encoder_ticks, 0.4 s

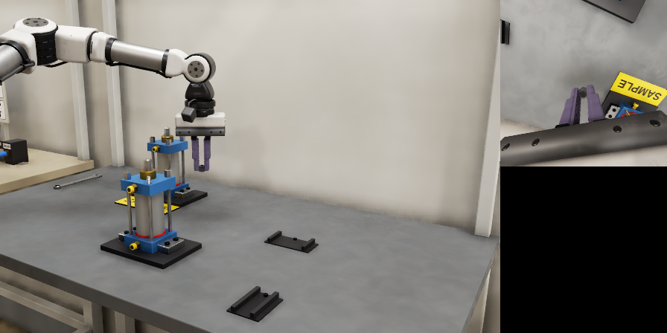R joints -27 110 100 95 71 79 -98, 745 -182 134, 1 0 -100, -56 83 0, 12. Torso joints 674. Base. Camera -179 -897 430, 82 52 -25, 53 -85 0
1739,3302,3183,3129,2853,2946,932,12,674,0,0,2048

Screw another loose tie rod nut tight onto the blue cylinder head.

1636,3298,3007,3350,2838,3035,493,0,674,0,0,2048
